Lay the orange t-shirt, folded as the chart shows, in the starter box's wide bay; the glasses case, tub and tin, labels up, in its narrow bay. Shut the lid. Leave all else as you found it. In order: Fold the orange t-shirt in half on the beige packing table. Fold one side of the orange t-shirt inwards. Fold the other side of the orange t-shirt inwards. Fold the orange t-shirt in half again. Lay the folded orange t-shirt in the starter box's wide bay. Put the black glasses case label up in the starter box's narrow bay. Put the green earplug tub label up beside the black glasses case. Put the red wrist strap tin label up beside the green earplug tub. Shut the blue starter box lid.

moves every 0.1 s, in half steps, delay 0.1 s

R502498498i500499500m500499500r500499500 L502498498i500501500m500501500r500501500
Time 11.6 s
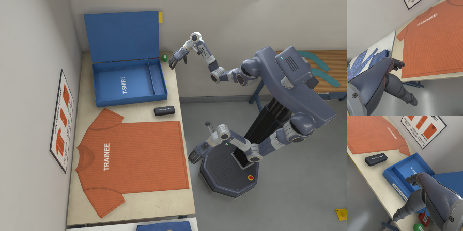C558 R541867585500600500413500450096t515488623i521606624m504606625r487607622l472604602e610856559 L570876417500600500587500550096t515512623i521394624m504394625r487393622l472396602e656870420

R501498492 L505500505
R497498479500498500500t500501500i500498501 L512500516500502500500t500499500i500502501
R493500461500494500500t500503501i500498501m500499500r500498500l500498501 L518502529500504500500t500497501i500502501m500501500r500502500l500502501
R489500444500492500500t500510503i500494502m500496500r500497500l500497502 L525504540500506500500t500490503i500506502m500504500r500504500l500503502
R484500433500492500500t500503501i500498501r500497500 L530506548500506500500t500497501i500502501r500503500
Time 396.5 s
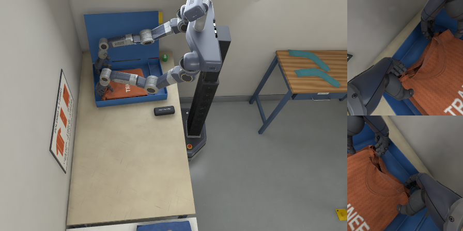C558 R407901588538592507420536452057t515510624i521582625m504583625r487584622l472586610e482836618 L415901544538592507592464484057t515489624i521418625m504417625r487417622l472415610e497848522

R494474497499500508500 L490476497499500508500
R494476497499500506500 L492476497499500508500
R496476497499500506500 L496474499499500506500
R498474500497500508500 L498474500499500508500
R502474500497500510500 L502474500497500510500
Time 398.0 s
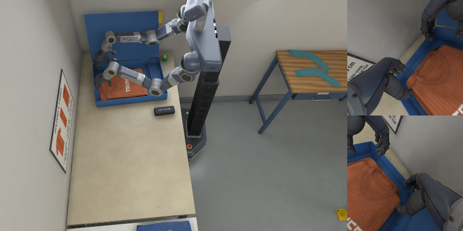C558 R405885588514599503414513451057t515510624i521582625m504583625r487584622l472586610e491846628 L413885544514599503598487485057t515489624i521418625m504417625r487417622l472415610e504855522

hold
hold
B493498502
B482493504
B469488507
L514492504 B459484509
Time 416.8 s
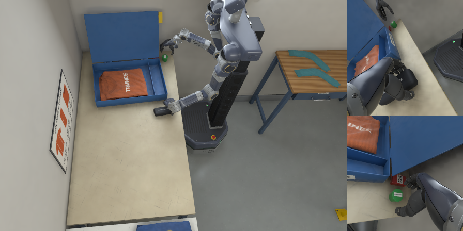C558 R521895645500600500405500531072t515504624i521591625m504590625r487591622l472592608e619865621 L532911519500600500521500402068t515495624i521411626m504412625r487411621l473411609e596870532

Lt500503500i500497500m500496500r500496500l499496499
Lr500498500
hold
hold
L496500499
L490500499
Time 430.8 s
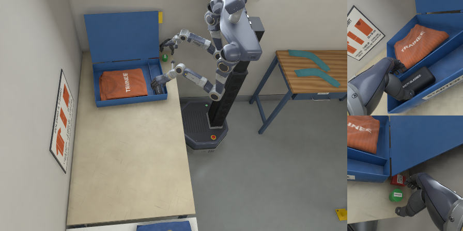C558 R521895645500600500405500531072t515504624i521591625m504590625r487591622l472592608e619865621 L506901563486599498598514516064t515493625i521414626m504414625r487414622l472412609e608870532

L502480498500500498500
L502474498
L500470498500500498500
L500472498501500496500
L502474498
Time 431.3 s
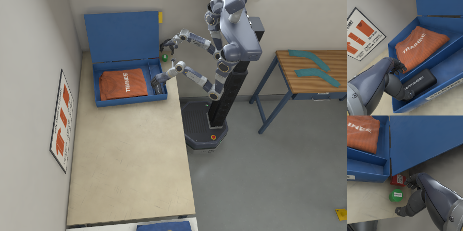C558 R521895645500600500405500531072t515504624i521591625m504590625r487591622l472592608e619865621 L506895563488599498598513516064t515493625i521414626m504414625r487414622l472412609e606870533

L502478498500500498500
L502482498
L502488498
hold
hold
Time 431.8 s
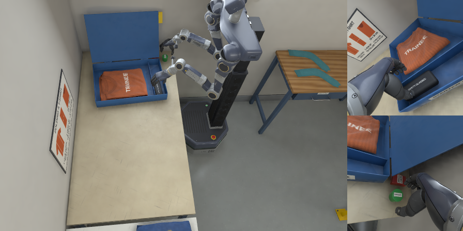C558 R521895645500600500405500531072t515504624i521591625m504590625r487591622l472592608e619865621 L507890562489599498598511516064t515493625i521414626m504414625r487414622l472412609e604870534

hold
R500504500 L503496492500502498500
R498508500i500499500r500499500 L505494480
R496512501 L508492467500504498500
R494514501t500501500m500499500l500499500 L511490459500506498500i500501500
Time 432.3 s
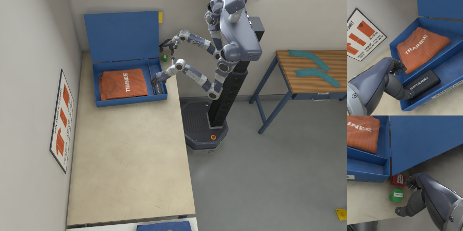C558 R520896645500600500405500531072t515504624i521590625m504590625r487591622l472592608e619865622 L507889560490600498598510515064t515493625i521414626m504414625r487414622l472412609e604870534

R492516501i500499500 L514488451500506498500t500496500i500500499m500501500
R494518501t500503500r500499500 L515488447501506496500t500499500
R494516501t500501500i500499500 L515490447501508496500t500496500i500501500
R496516501t500502500r500499500 L513492447501508496500t500502500i500500501
R498516500t500500501i500499500m500499500r500499500 L515494446501506496500t500502500
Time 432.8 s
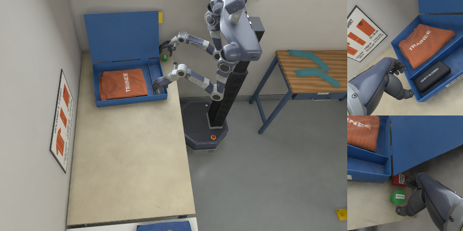C558 R518901645500600500405500531069t515505624i521589625m504589625r487590622l473587610e617865622 L510887546493600500599507508060t515490625i521414625m504415626r487414622l472412609e608870532

R502514500 L515498446501506496500
R502514500 L515498447498506498500
R502514500l499503499 L515500447498504498500
R502514500t500504500i500497500m500499500 L515500447500504498500
R502512500t500500499i500499500 L515500447500506498500
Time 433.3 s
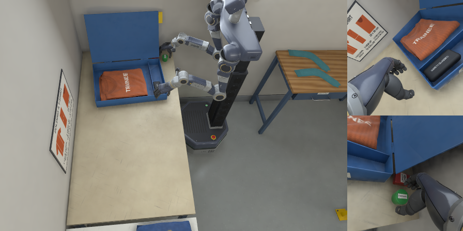C558 R517905646500600500405500531068t515505625i521588625m504588625r488589622l473587610e618865622 L514886531496600499600504503063t515492625i521414626m504415626r487414622l472412609e611870532

R502512500t500501500i500498500m500498500 L515500446500506498500
R502512500i500501500m500499500r500499500l500502499 L515500446500504498500
R502512500 L515500447500504498500
R502510500 L515502447500506498500
R502508500t500499499 L515502449500506498500
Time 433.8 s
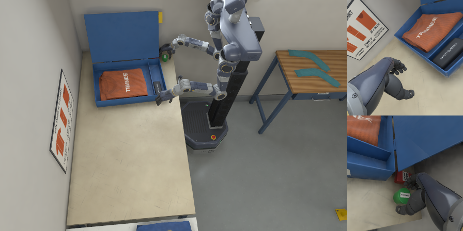C558 R517909646500600500405500531065t515507625i521587625m504587625r488588622l473586610e618865622 L518887517498600500600502498063t515492625i521414626m504415626r487414622l472412609e611870534

R502508500l499504499 L514502455500504498500
R502506500 L511502465498504498500
L507502477
L504500488
L503500496
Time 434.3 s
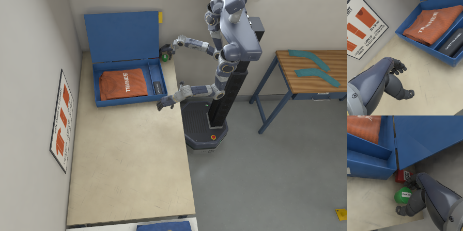C558 R518910645500600500405500531066t515506624i521587625m504587625r488588622l473590609e618865622 L521888507500600500600500494063t515492625i521414626m504415626r487414622l472412609e608870535

R500500500
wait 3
R502500502 L502498502
hold
L502500502
hold
hold
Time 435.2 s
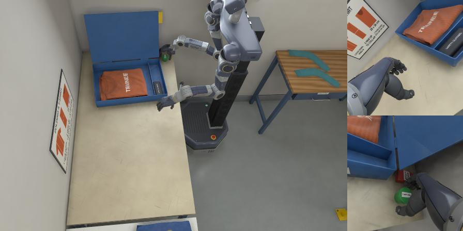C558 R517911646500600500405500531066t515506624i521587625m504587625r488588622l473590609e618865622 L521888507500600500600500494063t515492625i521414626m504415626r487414622l472412609e607870535

hold
Rt500504500i500499500r500497500l500497500
Rt500509500i500496500m500498500
Rt500504500i500499500m500499500
Rt500507500i500496500m500497500
Rt500500501i500499500m500500501r500497500l500498500
Rt500505500i500497500m500499500
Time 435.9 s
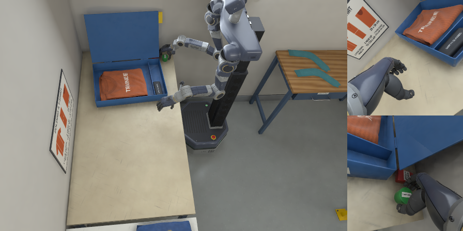C558 R517911646500600500405500531058t515512624i521585625m504585625r488585622l473587609e618865622 L521888507500600500600500494063t515492625i521414626m504415626r487414622l472412609e608870535

Rt500501500i500497500m500497500r500497500l500497500
Ri500496500m500495500r500497500l500497500
Rt500499500i500499500m500499500
Rt500506500i500497500m500499500
Rt500502500i500497500m500497500r500497500l500497500
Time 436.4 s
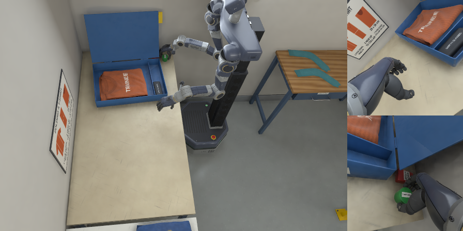C558 R517911646500600500405500531051t515515624i521580625m504581625r488581622l473582609e618865622 L521888507500600500600500494063t515492625i521414626m504415626r487414622l472412609e608870535

Rt500503500m500498500r500497500
Rt500510498i500494499m500495499
Rt500501500i500499500m500499500
Rt500505500i500496500m500498500r500495500l500495500
Rt501512498i500492499m500497499
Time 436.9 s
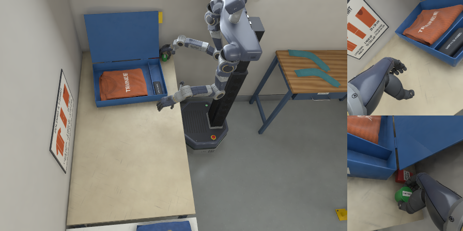C558 R517911646500600500405500531042t515521624i521577625m504578625r488578622l473579609e618865622 L521888507500600500600500494063t515492625i521414626m504415626r487414622l472412609e608870535

Rt501518496i500490498m500495499l500497500
Rt501514497i500491499
Rt501515496
Rt501517496i499488498m500493499r500498500l500498500
Ri499487498m500492499
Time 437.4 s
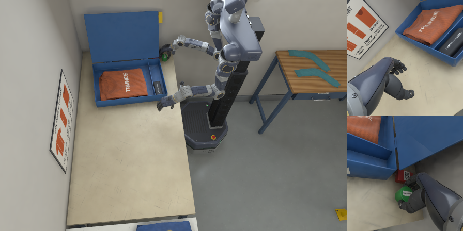C558 R517911646500600500405500531039t515523624i521576625m504578625r488573622l472575609e618865622 L521888507500600500600500494063t515492625i521414626m504415626r487414622l472412609e608870535

Rr500498500l500498500
hold
hold
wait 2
R500488500
R500478500
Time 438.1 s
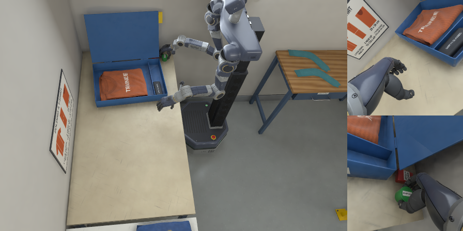C558 R517910646500600500405500531038t515523624i521575626m504577625r488571622l472573609e618865622 L521888507500600500600500494063t515492625i521414626m504415626r487414622l472412609e608870535

R502466500
R502458500
R502454500500502500500
R502454498500508500500
R503456490498516500500
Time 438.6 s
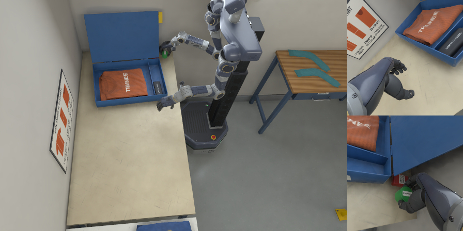C558 R517900645500600501406500533038t515523624i521575626m504577625r488571622l472573609e617865623 L521888507500600500600500494063t515492625i521414626m504415626r487414622l472412609e608870535

R505460480498524500500
R506464471500528500500e491504509
R507466463500528500500e486506512
R507472461500528500500
R507480459500528500500
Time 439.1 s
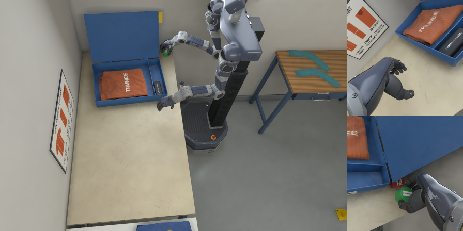C558 R518890638500600500416500554038t515523624i521575626m504577625r488571622l472573609e615867625 L521888507500600500600500494063t515492625i521414626m504415626r487414622l472412609e608870535

R503488458500528498500
R497492459500528498500
R492494457500526500500
R488496454498526500500
R482496453498526500500
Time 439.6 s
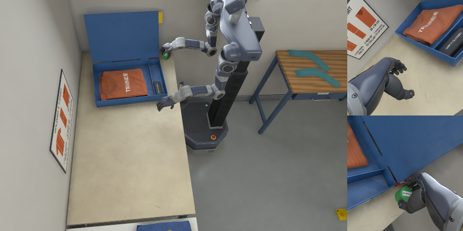C558 R518887626500600500432500574038t515523624i521575626m504577625r488571622l472573609e602870636 L521888507500600500600500494063t515492625i521414626m504415626r487414622l472412609e608870535

R480496455500526500500
R481494463500520500500e419490502
R486494472498514500500e468498464
R491498477498512498500e495502449
R493498479498512500500e499500447
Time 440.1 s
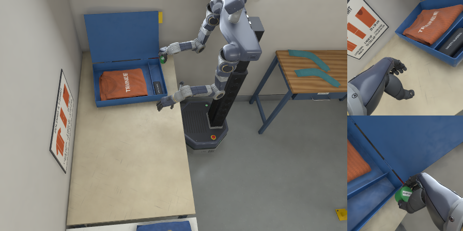C558 R512886616500600500448500585038t515523624i521575626m504577625r488571622l472573609e579869642 L521888507500600500600500494063t515492625i521414626m504415626r487414622l472412609e608870535

R489498478500510502500e499500445
R485498476500514502500e498496437
R484500472500516500500e494492435
R484500466500516500500e490488436
R483500461500516500500e484484439
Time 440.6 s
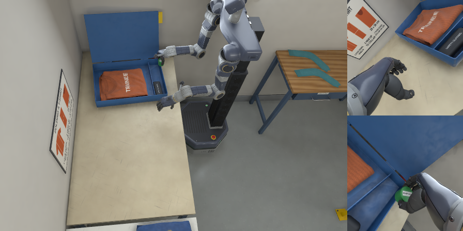C558 R508886609500600500460500591038t515523624i521575626m504577625r488571622l472573609e579868626 L521888507500600500600500494063t515492625i521414626m504415626r487414622l472412609e608870535

R481500459500518500500e477480445
R477504459500516500500e472478452
R475508458500512500500
R475508462500512502500
R476508467498512502500
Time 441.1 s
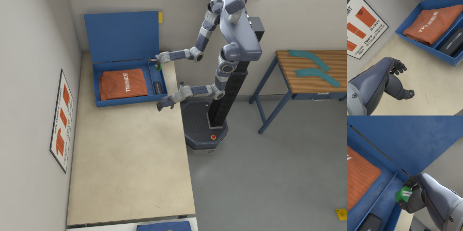C558 R502888598500600501473499596038t515523624i521575626m504577625r488571622l472573609e573863612 L521888507500600500600500494063t515492625i521414626m504415626r487414622l472412609e608870535

R483506476498508500500
R490504485500504500500
R495502493
L502498502
hold
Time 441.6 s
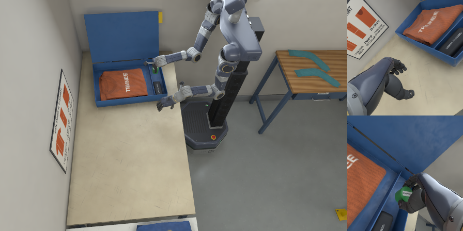C558 R498889592500600501478499598038t515523624i521575626m504577625r488571622l472573609e568859606 L521888507500600500600500494063t515492625i521414626m504415626r487414622l472412609e608870535

hold
R502498502498502500500
hold
R502502500500500500500
R502506500
R504512503
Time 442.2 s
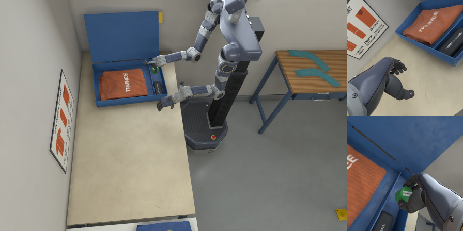C558 R498890592500600500479500598038t515523624i521575626m504577625r488571622l472573609e568859606 L521888507500600500600500494063t515492625i521414626m504415626r487414622l472412609e608870535

R504516503
R502520500
R502522500
R502524502
R502524502
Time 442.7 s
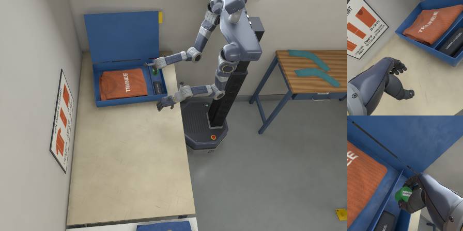C558 R499894592500600500479500598038t515523624i521575626m504577625r488571622l472573609e569860607 L521888507500600500600500494063t515492625i521414626m504415626r487414622l472412609e608870535

R502524502
R502524502
R504522503
R502522500
R502524500
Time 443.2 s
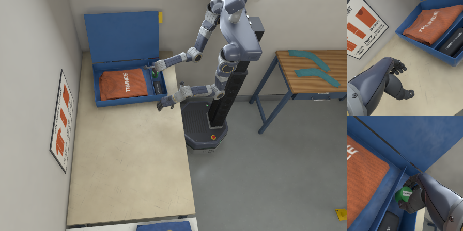C558 R499901592500600500479500598038t515523624i521575626m504577625r488571622l472573609e570860608 L521888507500600500600500494063t515492625i521414626m504415626r487414622l472412609e608870535

R502524500
R502522502
R502520502
R502518502
R502512500
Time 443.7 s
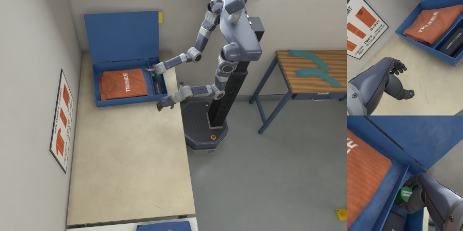C558 R499908592500600500479500598038t515523624i521575626m504577625r488571622l472573609e570861608 L521888507500600500600500494063t515492625i521414626m504415626r487414622l472412609e608870535

R502506500
hold
hold
Rt500516496m501493498
Rt500514497i499489498
Rt500510498i499492499m501496499
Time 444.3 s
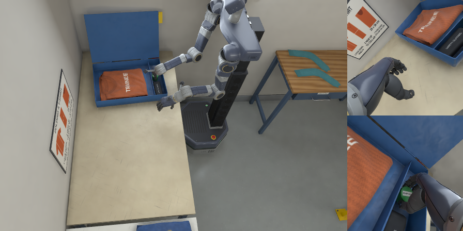C558 R499910592500600500479500598038t515523624i521575626m504577625r488571622l472573609e570861608 L521888507500600500600500494063t515492625i521414626m504415626r487414622l472412609e608870535

Rt500503500i500498500m500499500
Rt500499500i500501500m499501500r500501500l500501500
Ri500502500m499502500r500502500l500502500
Ri500501500m500501500r500501500l500501500
Rt500499500i500501500m500502500r500502500l500502500
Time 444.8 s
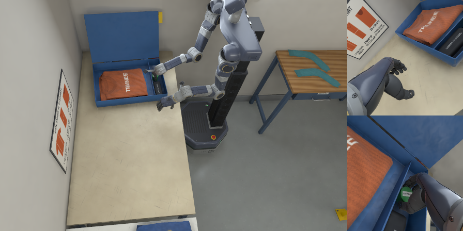C558 R499910592500600500479500598042t515520624i521577626m504579625r488572622l472574609e570861608 L521888507500600500600500494063t515492625i521414626m504415626r487414622l472412609e608870535

Rt500497500i500503500m500503500r500504500l500504500
Rt501496500
Rt500498500i500502500m500499500
Rt500497500r500505500l500505500
Rt500495500i500502500m500501500r500507500l500507500
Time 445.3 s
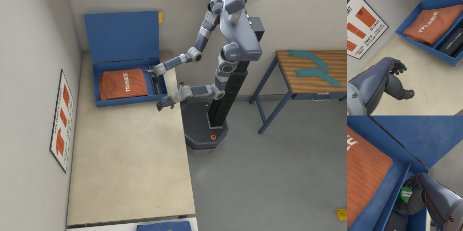C558 R499910592500600500479500598048t515517624i521580626m504581625r488576622l472578609e570861608 L521888507500600500600500494063t515492625i521414626m504415626r487414622l472412609e608870535

Rl500505500
hold
Rt500498500
Rt500497500i500502500m500502500r500502500l500503500
hold
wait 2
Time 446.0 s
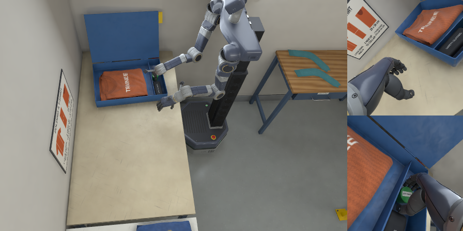C558 R499910592500600500479500598058t515510624i521583626m504584625r488584622l472587609e570861608 L521888507500600500600500494063t515492625i521414626m504415626r487414622l472412609e608870535

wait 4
R502494502
R502488502
R502480502
R502472502
R502468502
R500468502
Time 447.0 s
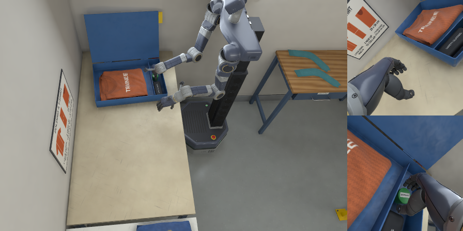C558 R499906592500600500479500598059t515510624i521583626m504584625r488584622l472587609e570861608 L521888507500600500600500494063t515492625i521414626m504415626r487414622l472412609e608870535

R502466502
R502466502t500499500i500501500
R502466502
R503466504
R505470509
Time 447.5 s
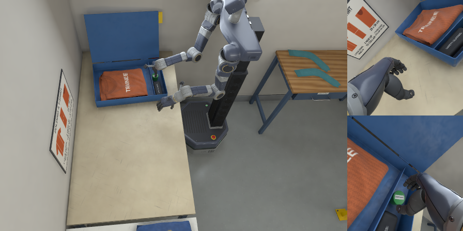C558 R499897592500600500479500598059t515510624i521584626m504584625r488584622l472587609e569860608 L521888507500600500600500494063t515492625i521414626m504415626r487414622l472412609e608870535

R505474509m500501500
R503478506
R503484506
R501492504
R502498502
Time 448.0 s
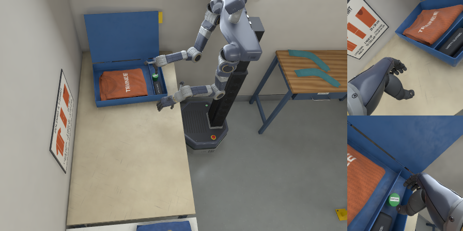C558 R499890594500600500479500598060t515509624i521584626m504585625r488584622l472587609e569860608 L521888507500600500600500494063t515492625i521414626m504415626r487414622l472412609e608870535

hold
hold
R509498509500496500500
R518496516500490500500t500499500i500501500r500501500l500501500
R525494525500482500500
R532494532500478500500i500501500m500501500r500502500
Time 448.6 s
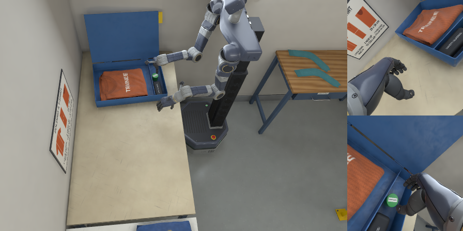C558 R501890596500600500475500597060t515509624i521584626m504585625r488585622l472587609e571861610 L521888507500600500600500494063t515492625i521414626m504415626r487414622l472412609e608870535

R535494539500474500500t500499500
R535494539500472500500i500501500m500502500l501501500
R533496541500472500500t500499500
R529498538500472500500t500498500i500501500r500501500
R527500538500470500500i500501500
